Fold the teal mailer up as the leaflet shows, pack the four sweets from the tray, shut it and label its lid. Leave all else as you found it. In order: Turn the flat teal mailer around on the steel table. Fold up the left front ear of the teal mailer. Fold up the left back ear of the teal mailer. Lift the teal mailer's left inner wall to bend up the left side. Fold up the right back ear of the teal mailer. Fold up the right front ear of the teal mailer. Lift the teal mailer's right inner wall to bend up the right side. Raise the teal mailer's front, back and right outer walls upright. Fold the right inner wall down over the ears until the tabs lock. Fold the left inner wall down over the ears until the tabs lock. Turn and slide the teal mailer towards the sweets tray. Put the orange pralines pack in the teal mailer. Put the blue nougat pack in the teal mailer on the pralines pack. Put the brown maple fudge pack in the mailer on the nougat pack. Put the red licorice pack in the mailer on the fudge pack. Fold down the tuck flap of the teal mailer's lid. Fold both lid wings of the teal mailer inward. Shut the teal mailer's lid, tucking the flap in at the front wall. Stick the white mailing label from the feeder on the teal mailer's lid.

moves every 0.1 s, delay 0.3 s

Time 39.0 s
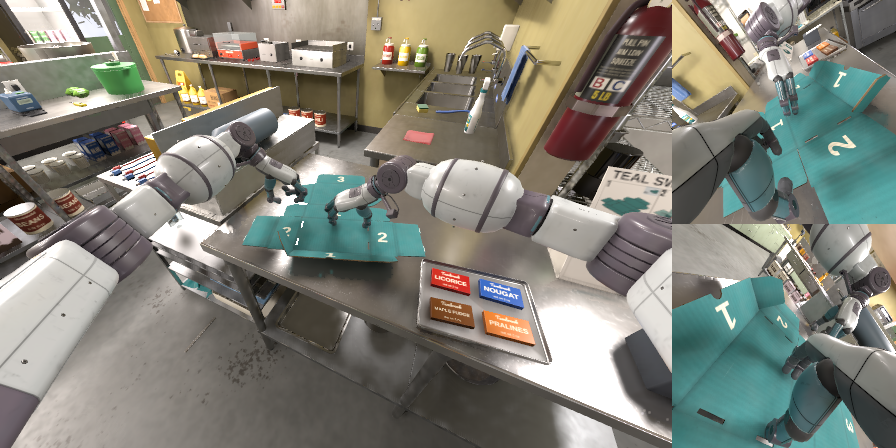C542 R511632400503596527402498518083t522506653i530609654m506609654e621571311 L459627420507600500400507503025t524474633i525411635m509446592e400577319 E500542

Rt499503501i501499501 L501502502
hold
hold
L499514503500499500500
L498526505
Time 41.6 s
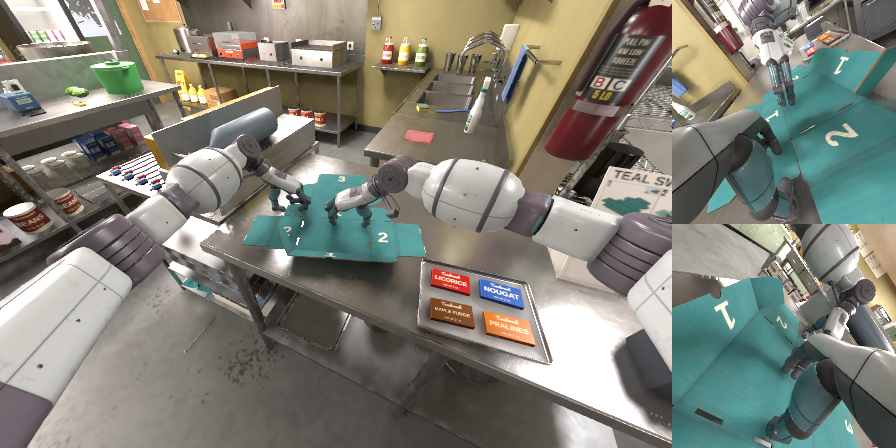C542 R511632400502596528402497518080t521509654i530609655m506609654e622571311 L461638421507600500400507501026t524474633i525409635m509446593e404581319 E500542

Li499500500
Rt504501500i501501501 Li500501500
Ri502501501
hold
Ri502502500 L504499501
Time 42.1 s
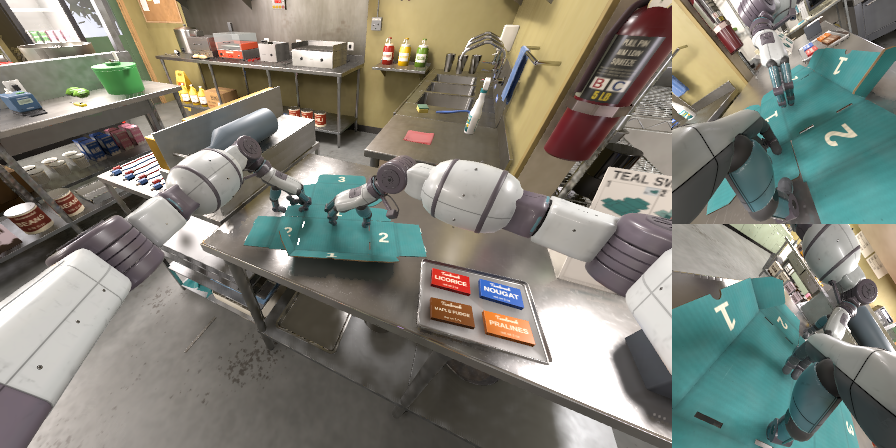C542 R511633400502596528401498517081t519507653i529608654m506609654e621572312 L461638420507600500400507501026t524474633i525410635m509446593e403582319 E500542

Rt505501501 L505492501t502496498
Ri502502500 L506486500
L508482500
Rt505502500 L511482499t501495498
Ri502503500 L515481500
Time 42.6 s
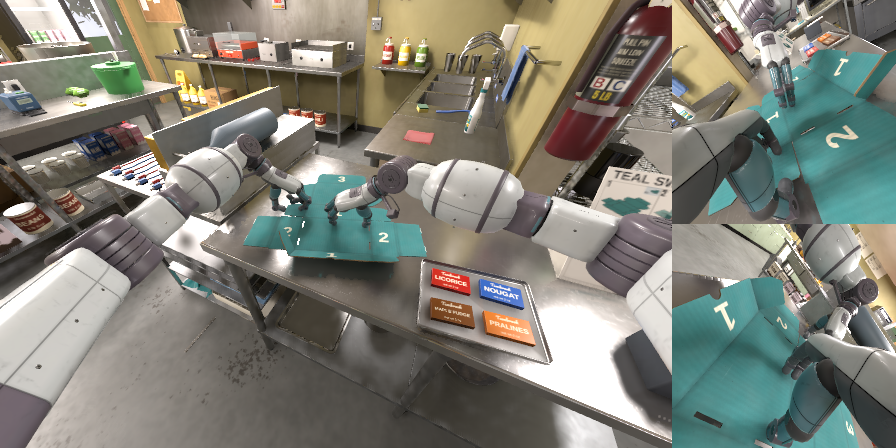C542 R511632400502596528402497517082t520506653i529608654m506609654e622572311 L461636420507600500400507501026t524474634i525410635m509446593e403581319 E500542

Rt506502500 L518483500
Ri502504501 L520486500500500500500
Rt506503501 L516492500
hold
Ri502504500 L504504501t501497501
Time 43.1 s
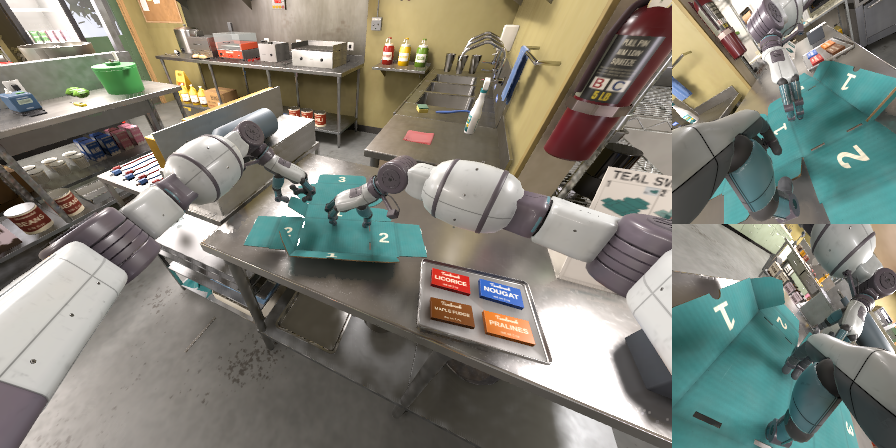C542 R511633400502596528401497517082t521506653i530608654m506609654e622572311 L466625420506600500400506501025t524473632i525410635m509446593e403578320 E500542

hold
Lt501498502
Ri502504499 L493506504500500495500t501499502
L480507507499500489500e495505496
L475516512499500488500t500499502
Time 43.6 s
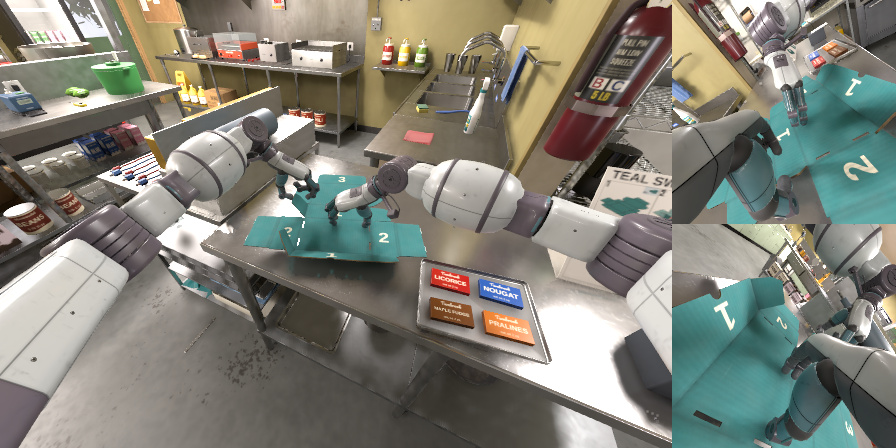C542 R511632400502596528401497517081t521507653i530608655m506609654e622572311 L469623420506600500400506501023t524471631i525410635m509446593e403577321 E500542

R499511500t506501501 L481524516500500489500t499501501
Ri501502500 L500529513t499502500
L515524509t499502499
L517514505
L508507503
